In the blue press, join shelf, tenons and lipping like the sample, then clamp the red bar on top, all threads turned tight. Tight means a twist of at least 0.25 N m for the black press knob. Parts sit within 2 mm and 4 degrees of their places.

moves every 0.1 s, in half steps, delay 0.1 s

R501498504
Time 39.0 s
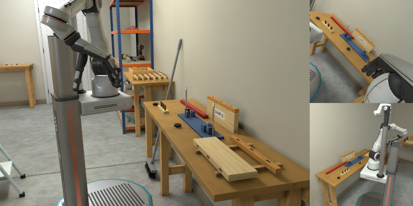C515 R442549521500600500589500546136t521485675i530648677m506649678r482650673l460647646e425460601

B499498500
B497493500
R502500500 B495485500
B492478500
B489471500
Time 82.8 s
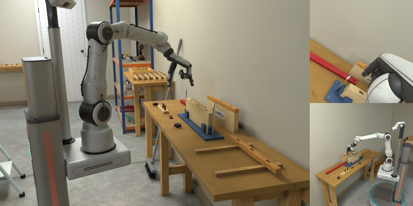C515 R540572649500600501599500517079t521498676i522634680m509562606r486557594l470556584e442499560

R445516494500504500500t500513500i500493499
R437556495500506500500t500514500i500489500
R441584498500506502500t500512500i500487500
R452592503500506502500t500510498i499488500
R466594505500506502500t500509492i499488494
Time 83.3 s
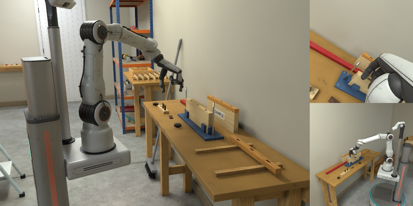C515 R526584648500600501599500512052t521517676i522619678m509562606r486557594l470556584e437498555

R477598507500506500500t500509486i500488486
R493600509500506500500t500506487i502488479
R508594511500506502500i502490485
R515576508500504502500t502506491i502491493
R519552505500502500500t503511493i501497499
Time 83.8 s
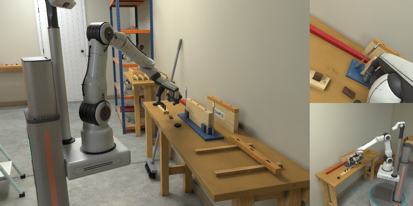C515 R523610651499600501600501506031t522528661i523599657m509562606r486557594l470556584e441499564

R512524502t501505495i500496500
R504506499i500498500
Rt500499500
hold
R500500498t500502499i500499499
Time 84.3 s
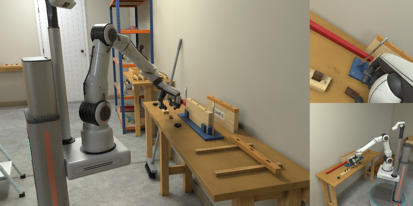C515 R525616652499600501600501506022t524535655i524595657m509562606r486557594l470556584e445500569

R500516498500502500500t500504499i500497499m500500498r500500499l500500499
R500532498500502498500t500503500i500500499m499500500r500500501l500500501
R500540500t500502500i500499500m500500499r500500499l501500500
R500540500i500501500m500500501r500500501l500500501
R500530498
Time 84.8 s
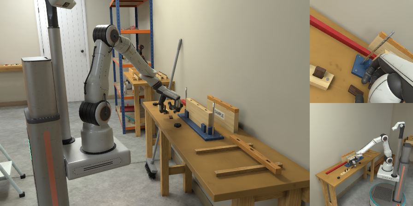C515 R525623652500600500600500505018t524539654i524594656m509562605r486557593l470556585e446501572

R499518496
R500508498
R500504498l501500500
hold
hold
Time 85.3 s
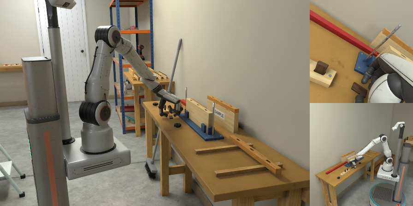C515 R525627652500600500600500505018t524539654i524594656m509561605r486557594l470556585e448502574

hold
Rt500505500i500496500
hold
Rt501504500i501496500
Rt501502500i501495500
hold
Rt500502500i500496500
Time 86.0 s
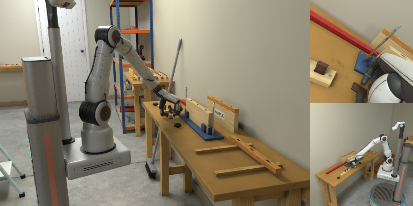C515 R525627652500600500600500505011t524544654i525590656m509561605r486557594l470556585e448502574

Rt500502500i500496500
Rt500503500i500496500
Rt500504500i500495500
Rt500504500i501495500
Rt500504500i501495500
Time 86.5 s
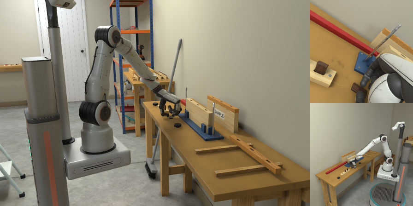C515 R525627652500600500600500505004t525547654i525583656m509561605r486557594l470556585e448502574

R500500498t500500499i500499499r500500499l500500499
Rt500503498i500497498m500500496r500500496l500500497
R500500498t500503499i500497499m500499495l501500496
R500500498t500504499i500496499m500500495r500500496l501501496
Rt500503500i500498500m500500495r500500496l501501496
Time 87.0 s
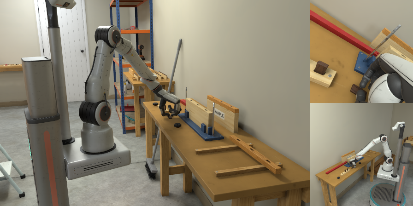C515 R525627652500600500600500505000t525551653i526578655m509561602r486557591l470556582e448502574

Ri500498500m500500495r500500496
Rt500502500m500500496r500501496l500501497
R500500498i500498500m500500496r500501496l500501497
Rt500502500m500501497l500501497
Ri500498500r499502498
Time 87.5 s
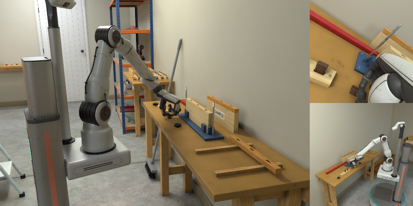C515 R525627652500600500600500505000t525555653i527575655m509561595r486558585l470557577e448502574

Rm500501499
Rt500502500
Ri500498500
R500502498
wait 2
R497500496t500502500i500497499
hold
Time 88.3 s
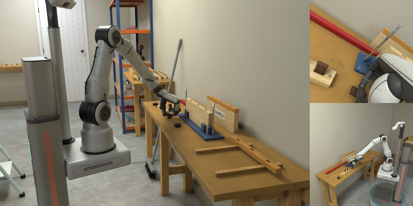C515 R526627652500600501600500505000t524556653i527574656m509563593r486559583l469558575e448502574

hold
hold
R497484494t500500499i500499499m500500501l501500501
R494464489t500493501i499508500m500498504r500499503l501498503
R492438485t500486501i498517500m500496507r500499506l500499505
R489426481t500483503i498518501m499500510l500499504
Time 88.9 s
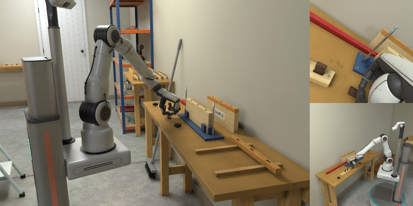C515 R525624651500600501600500505000t524555654i526576656m510562594r486559584l470558576e447501572

R489430481i498512501
R492448485t499495500i499505500m499502505r500500503l500500502
R497472492t500499499r500500503l500500502
R497490496r500500503l501500502
R500498498t500500499r500500503l501500502
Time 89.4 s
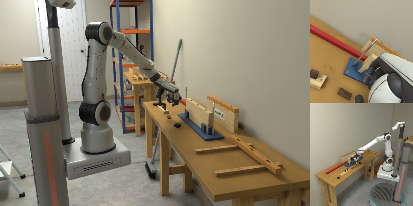C515 R523609648500600501600500505018t524539655i524594657m508561605r486558591l469557582e441499562

Rr500499502
Rl500499502
hold
Rl501499501
hold
R501498494 B500502500
R501498492 B501503500
R501498492 B501503500
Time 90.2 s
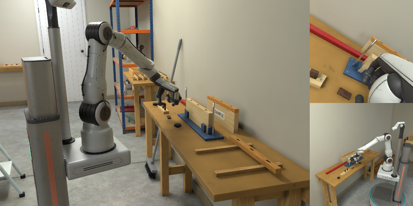C515 R523609648500600500600500505018t524539654i524594656m508561605r486557594l470555585e440499562

R503500492 B501504500
R502500488 B501505500
R500498488 B502505500
R502498486 B502506500
R504498483 B502507500
